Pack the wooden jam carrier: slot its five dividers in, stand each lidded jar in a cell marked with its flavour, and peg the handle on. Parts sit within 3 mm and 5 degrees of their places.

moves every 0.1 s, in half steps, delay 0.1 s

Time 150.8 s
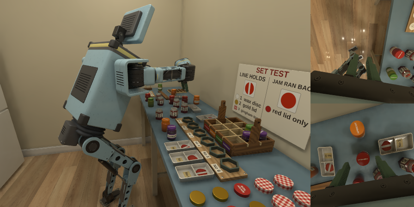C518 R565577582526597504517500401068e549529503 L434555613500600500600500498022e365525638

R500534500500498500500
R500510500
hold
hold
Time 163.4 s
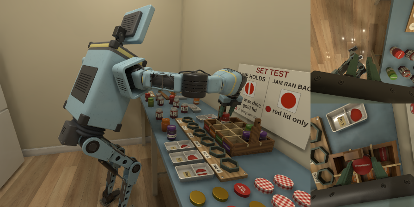C518 R599586465496597525599500516046e538528408 L434555613500600500600500498022e365525638

R500516500
hold
hold
R500502500500500500500
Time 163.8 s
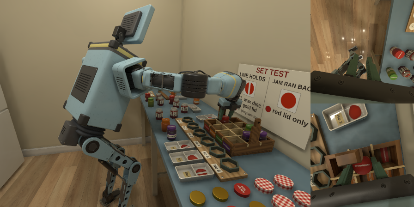C518 R599590465496597526599500516046e538529408 L434555613500600500600500498022e365525638

R500504500500500500510
R500504500500500500509
hold
R500500500
hold
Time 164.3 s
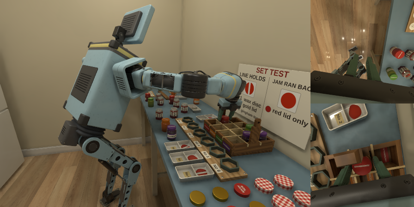C518 R599590465496597526599500516055e538529408 L434555613500600500600500498022e365525638

hold
R500474500
R499444502
R498418506
R494402515498498499513
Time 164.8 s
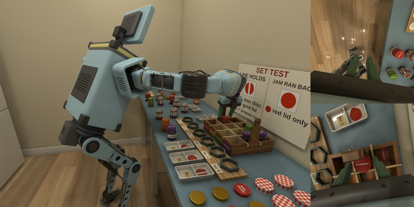C518 R599587465496597526599500516055e537528408 L434555613500600500600500498022e365525638

R484402532498494499500
R475412550497490501500
R465430570496486500500
R457452584494484498500e523470536
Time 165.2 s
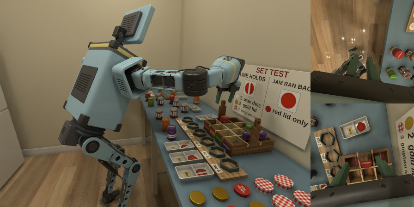C518 R596564471495597525598500520068e540525410 L434555613500600500600500498022e365525638

R453474591494482498500e526470540
R451488595494482498500e527470547
R449500596494482500500e528474551
R451500597496482499500e529478558
